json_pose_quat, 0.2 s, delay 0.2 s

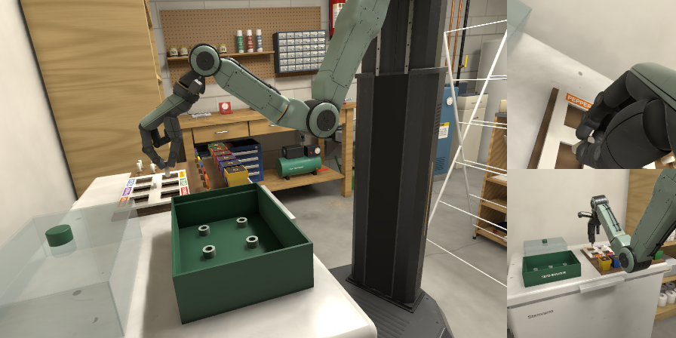R 620 -262 120, 0 0 -100, 74 -67 0, 2, tips 20 44 148, 31 65 149, 8 66 150, -14 50 71. Base. Camera 915 393 297, -63 -71 -30, -73 68 -8
{"arm": {"position": [0.620, -0.262, 0.120], "rotation": [0.002, 0.914, 0.406, 0.000], "gripper": 0.002, "thumb": [0.020, 0.044, 0.148], "index": [0.031, 0.065, 0.149], "middle": [0.008, 0.066, 0.150], "ring": [-0.014, 0.050, 0.071]}, "base": [0.000, 0.000, 0.000]}

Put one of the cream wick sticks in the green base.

{"arm": {"position": [0.630, -0.160, 0.125], "rotation": [0.000, 0.916, 0.400, 0.000], "gripper": 0.000, "thumb": [0.020, 0.048, 0.148], "index": [0.030, 0.064, 0.149], "middle": [0.008, 0.064, 0.149]}}
